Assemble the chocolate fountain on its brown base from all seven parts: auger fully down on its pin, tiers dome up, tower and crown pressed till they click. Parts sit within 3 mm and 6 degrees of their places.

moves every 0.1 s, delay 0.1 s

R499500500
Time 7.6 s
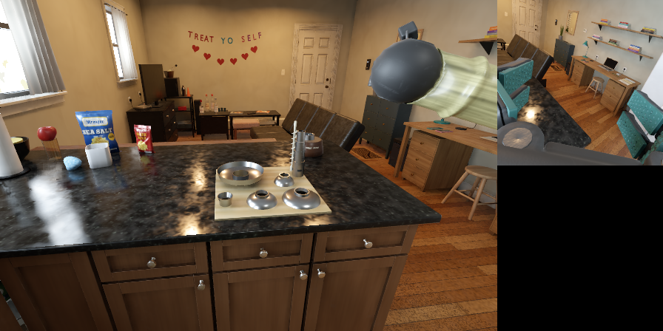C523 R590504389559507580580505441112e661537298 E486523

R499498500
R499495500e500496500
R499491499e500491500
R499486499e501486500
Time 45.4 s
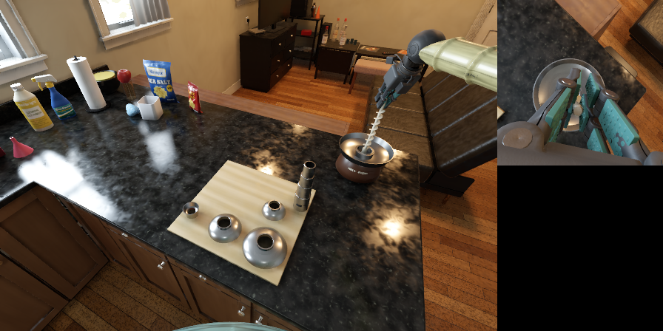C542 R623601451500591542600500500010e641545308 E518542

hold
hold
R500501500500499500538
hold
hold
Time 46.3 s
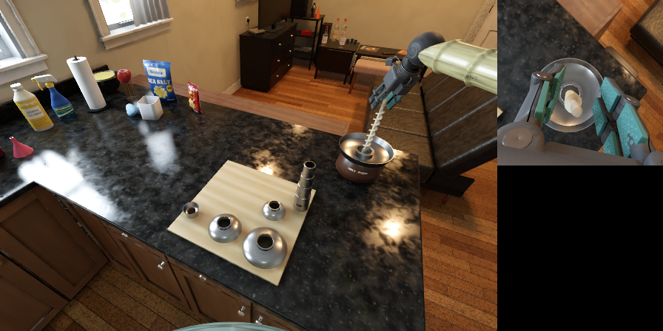C542 R623602451500591542600500501048e641546308 E518542

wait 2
R498497490500500500540
R495494479500500500540e516496483
R489492468500500500540
R480492461500499500527
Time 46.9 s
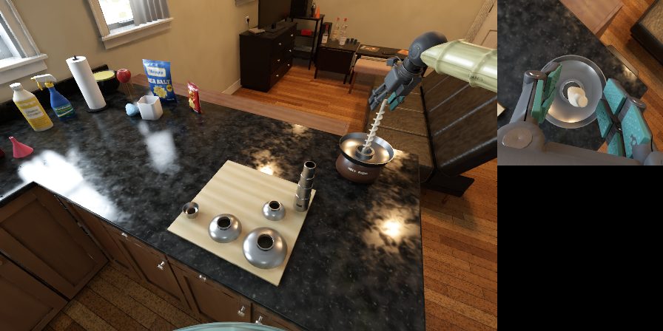C542 R622601447500591542600500501069e645545304 E518542

R469494460499498500500
R460496463
R455501467499498500500
R453503468499497500500
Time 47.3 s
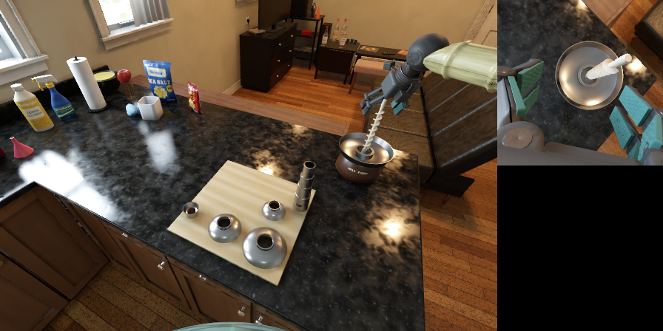C542 R607598429499591542600499503096e652538292 E518542

R454506468498497501500
R456507468499497501500
R456510467499497500500e502498496
R457511466
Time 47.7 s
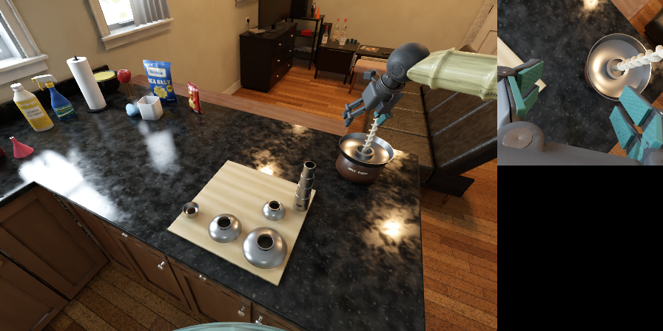C542 R590600417498591542600500506096e653535290 E518542

R458514466498498501500
R458516466499497501500
R458519468499497500500
R458521471499498500500
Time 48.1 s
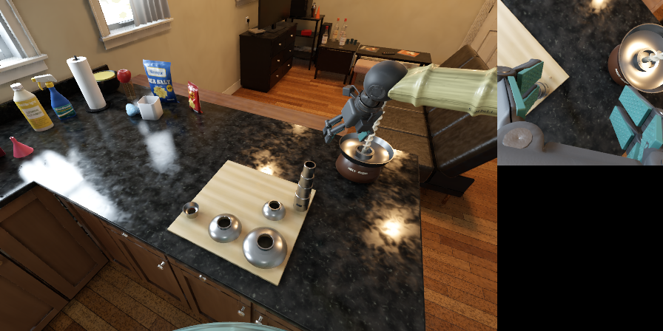C542 R569607400496591541599500510096e652533290 E518542

R460523479499498500500e490505516
R462523486
R471519493
R481513497
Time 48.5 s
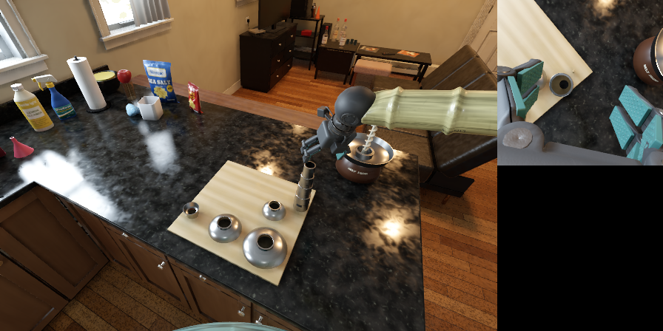C542 R554616392496591541599499512096e649535296 E518542

R491506499
R497501499
hold
hold
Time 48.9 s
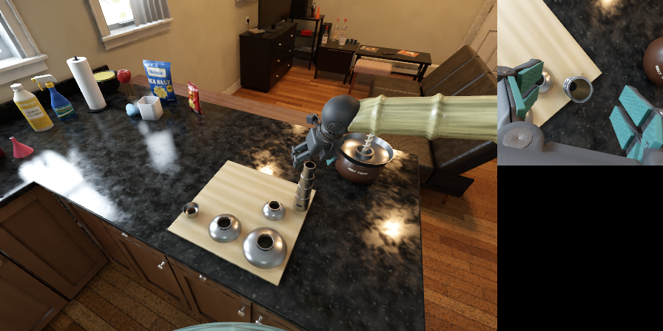C542 R549620392495591540599500512096e646536299 E518542

R499506505
R499514509
R499520511
R500521512
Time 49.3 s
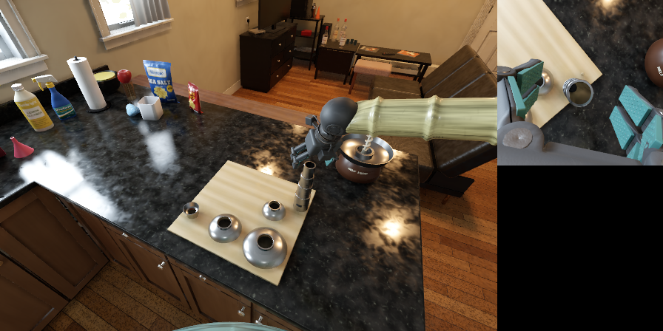C542 R549623394495591540599500512096e644538302 E518542

R500519508
R499514504
R499507501
hold
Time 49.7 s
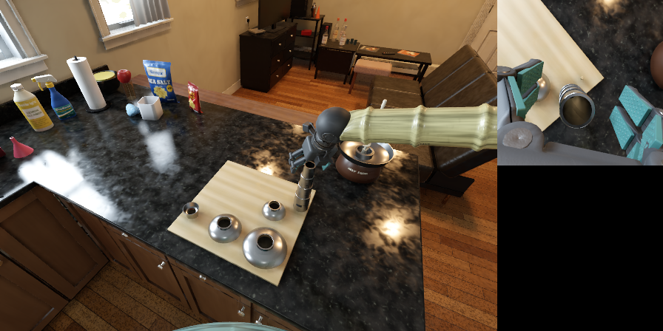C542 R549631397495592540599500512096e643541304 E518542

hold
R500500500500500500460
R499500500500500500460
R499500500500500500460
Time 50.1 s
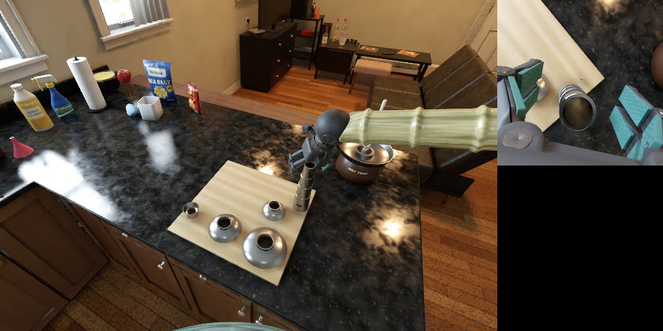C542 R549631397495591540599500512083e643542304 E518542

R500500500500500500460
R500499500500500500460
R500499500500500500460
R499500500500500500490
